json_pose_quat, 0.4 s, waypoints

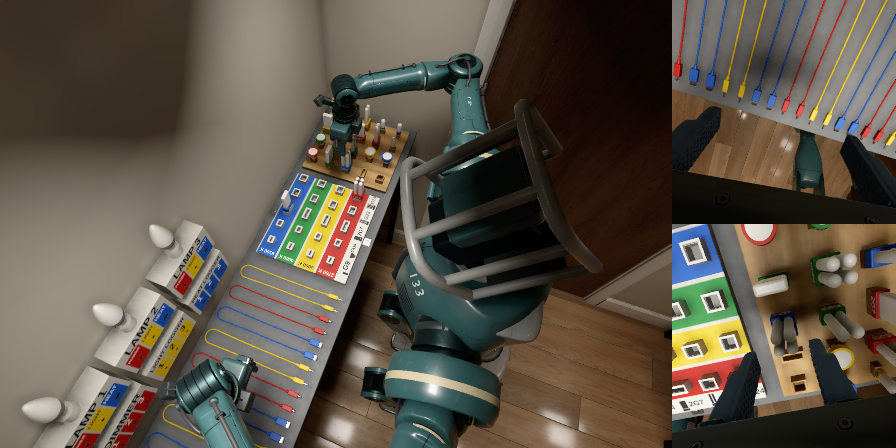R 382 -417 138, 0 0 -100, -11 -99 0, 46. L 394 314 234, 0 0 -100, 0 -100 0, 110. Base. Camera 169 322 1045, 16 -46 -87, -96 -27 -4
{"right": {"position": [0.382, -0.417, 0.138], "rotation": [0.001, -0.999, 0.054, -0.002], "gripper": 0.046}, "left": {"position": [0.394, 0.314, 0.234], "rotation": [0.000, 1.000, 0.000, 0.000], "gripper": 0.110}, "base": [0.000, 0.000, 0.000]}

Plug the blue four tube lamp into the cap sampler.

{"right": {"position": [0.382, -0.417, 0.051], "rotation": [0.001, -0.998, 0.058, 0.003]}}
